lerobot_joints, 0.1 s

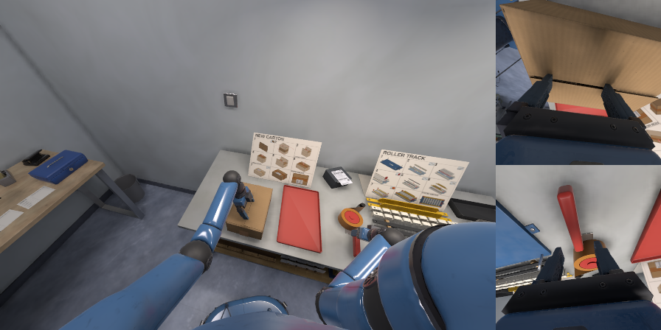R joints 64 2 99 13 -80 -33, 319 -596 82, 36 -22 -91, 52 85 0, 58. L joints -26 32 65 20 -97 -88, 531 -88 120, -15 -30 -94, 90 -44 0, 94. Torso joints 774. Base. Camera 107 -11 882, 69 -12 -72, -17 -99 0
{"right_j1.pos": 64.3, "right_j2.pos": 2.1, "right_j3.pos": 99.2, "right_j4.pos": 13.4, "right_j5.pos": -80.3, "right_j6.pos": -32.5, "right_grip.pos": 61, "left_j1.pos": -26.0, "left_j2.pos": 31.7, "left_j3.pos": 65.0, "left_j4.pos": 19.9, "left_j5.pos": -96.6, "left_j6.pos": -88.0, "left_grip.pos": 100, "t1.pos": 774.2, "forward.pos": 0.0, "left.pos": 0.0, "turn_left.pos": 0.0}

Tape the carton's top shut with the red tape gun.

{"right_j1.pos": 64.1, "right_j2.pos": 2.7, "right_j3.pos": 98.2, "right_j4.pos": 13.3, "right_j5.pos": -79.9, "right_j6.pos": -32.4, "right_grip.pos": 61, "left_j1.pos": -26.1, "left_j2.pos": 32.1, "left_j3.pos": 62.9, "left_j4.pos": 20.3, "left_j5.pos": -95.1, "left_j6.pos": -88.5, "left_grip.pos": 100, "t1.pos": 773.6, "forward.pos": 0.0, "left.pos": 0.0, "turn_left.pos": 0.0}
